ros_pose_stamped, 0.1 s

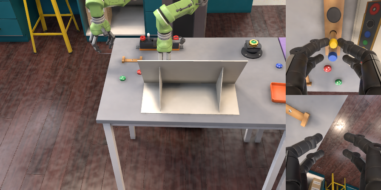R 537 -311 960, 0 0 -100, 65 -76 0, 39, tips 18 -27 147, 18 27 147, -18 27 147, -18 -27 146. L 590 5 942, 0 0 -100, 99 15 0, 11, tips 18 13 147, 18 -14 147, -18 -27 147, -18 27 146. Base. Camera 1777 244 1961, -67 -20 -71, -23 97 -6
right_pose: {position: {x: 0.5367, y: -0.3114, z: 0.9600}, orientation: {x: -0.939, y: -0.345, z: 0.000, w: 0.002}}
right_gripper: {position: 0.0385}
right_thumb: {thumb_x: 0.0185, thumb_y: -0.0272, thumb_z: 0.1466}
right_index: {index_x: 0.0184, index_y: 0.0273, index_z: 0.1466}
right_middle: {middle_x: -0.0184, middle_y: 0.0267, middle_z: 0.1468}
right_ring: {ring_x: -0.0184, ring_y: -0.0273, ring_z: 0.1465}
left_pose: {position: {x: 0.5902, y: 0.0053, z: 0.9422}, orientation: {x: 0.651, y: 0.759, z: -0.001, w: 0.002}}
left_gripper: {position: 0.0112}
left_thumb: {thumb_x: 0.0185, thumb_y: 0.0132, thumb_z: 0.1471}
left_index: {index_x: 0.0184, index_y: -0.0141, index_z: 0.1470}
left_middle: {middle_x: -0.0184, middle_y: -0.0273, middle_z: 0.1467}
left_ring: {ring_x: -0.0184, ring_y: 0.0274, ring_z: 0.1465}
base: {forward: 0.0000, left: 0.0000, turn_left: 0.000}

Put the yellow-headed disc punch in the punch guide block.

right_pose: {position: {x: 0.5363, y: -0.3115, z: 0.9599}, orientation: {x: -0.938, y: -0.345, z: 0.000, w: 0.002}}
right_gripper: {position: 0.0382}
right_thumb: {thumb_x: 0.0185, thumb_y: -0.0276, thumb_z: 0.1466}
right_index: {index_x: 0.0184, index_y: 0.0266, index_z: 0.1466}
right_middle: {middle_x: -0.0184, middle_y: 0.0265, middle_z: 0.1468}
right_ring: {ring_x: -0.0184, ring_y: -0.0271, ring_z: 0.1465}
left_pose: {position: {x: 0.5798, y: -0.0021, z: 0.9706}, orientation: {x: 0.651, y: 0.759, z: -0.001, w: 0.000}}
left_gripper: {position: 0.0000}
left_thumb: {thumb_x: 0.0185, thumb_y: 0.0068, thumb_z: 0.1446}
left_index: {index_x: 0.0184, index_y: -0.0042, index_z: 0.1431}
left_middle: {middle_x: -0.0184, middle_y: -0.0271, middle_z: 0.1467}
left_ring: {ring_x: -0.0184, ring_y: 0.0277, ring_z: 0.1465}
base: {forward: -0.0001, left: 0.0001, turn_left: 0.000}
